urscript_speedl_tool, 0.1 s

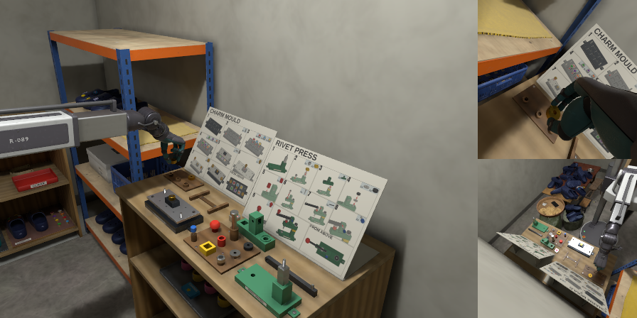R -257 588 1322, 0 100 0, 61 0 79, 22, tips 15 29 122, 24 67 123, 6 66 123, -8 28 66, -17 31 57. Base. Camera 704, 0 40 91, 100 -1 0

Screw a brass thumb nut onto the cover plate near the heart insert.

speedl(in_tool([-0.134, -0.179, -0.003, 0.00, -0.03, 0.38]), a=5)
rq_move(237)
set_thumb([0.000, 0.000, 0.000])
set_index([0.000, 0.000, 0.000])
set_middle([0.000, 0.000, 0.000])
set_ring([0.001, 0.008, -0.013])
set_little([0.000, 0.000, 0.000])
set_base([0.000, 0.000, 0.00])
